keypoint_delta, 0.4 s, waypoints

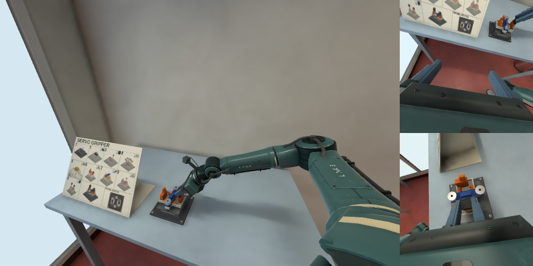R -87 453 434, -65 74 19, 29 1 96, 23. L -433 378 138, 21 69 70, 96 0 -29, 110. Base. Camera 1360, 0 39 92, 100 0 0

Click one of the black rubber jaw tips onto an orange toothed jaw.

R500502500507500522493500478 L500500500 B500500500
